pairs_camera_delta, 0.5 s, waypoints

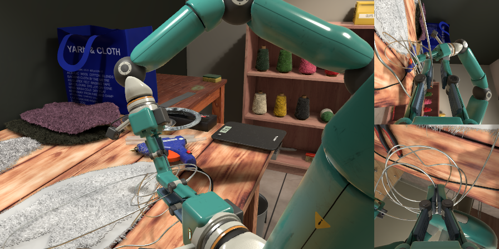R -51 97 672, 34 93 -16, 31 5 95, 1. L -31 98 489, -52 -31 80, -2 -93 -37, 14. Camera 446, -2 -93 -37

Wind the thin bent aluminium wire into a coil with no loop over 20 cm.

R: position x=-36 y=-29 z=+20 rotation rx=+10.5 ry=-27.5 rz=+5.0 grip=-1 | L: position x=+0 y=+0 z=-1 rotation rx=+0.3 ry=-0.5 rz=-0.6
